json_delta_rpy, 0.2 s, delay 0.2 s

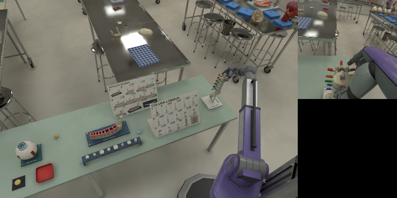R 433 -649 331, 38 26 -89, 55 -84 0, 42, tips 15 5 122, 15 89 122, 6 36 82, -8 31 74, -18 31 66. Base. Camera 297 662 1390, 35 -54 -76, -82 -58 3

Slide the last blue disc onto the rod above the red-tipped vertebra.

{"arm": {"position": {"x": -8.0, "y": -3.2, "z": 20.9}, "rotation": {"roll": 0.0, "pitch": 0.5, "yaw": 0.5}, "grip": 0.42, "thumb": {"thumb_x": -0.1, "thumb_y": 1.3, "thumb_z": 0.0}, "index": {"index_x": 0.0, "index_y": -2.5, "index_z": -0.1}, "ring": {"ring_x": -1.0, "ring_y": 0.1, "ring_z": 2.6}, "little": {"little_x": -0.5, "little_y": 0.7, "little_z": 1.0}}}
